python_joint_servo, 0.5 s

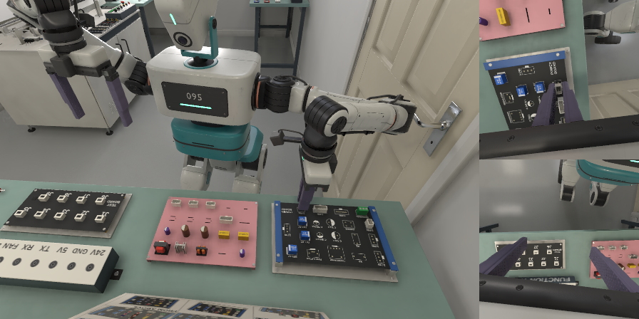R joints 155 36 -114 101 -38 100 -122, 334 -165 241, 0 0 -100, 0 100 0, 128. L joints 99 79 -74 122 -75 109 -34, 335 354 64, 0 0 -100, -98 -17 0, 14. Torso joints 197. Base. Camera 753 302 583, -70 -19 -69, -25 97 -1
right.servo_j([2.699, 0.627, -1.987, 1.763, -0.662, 1.737, -2.123])
right.gripper.move(0.128)
left.servo_j([1.723, 1.385, -1.298, 2.137, -1.312, 1.905, -0.595])
left.gripper.move(0.014)
torso.move(0.197)
base.move(0.000, 0.000, 0.000)

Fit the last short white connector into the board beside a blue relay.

left.servo_j([1.689, 1.399, -1.313, 2.159, -1.342, 1.865, -0.598])
left.gripper.move(0.008)
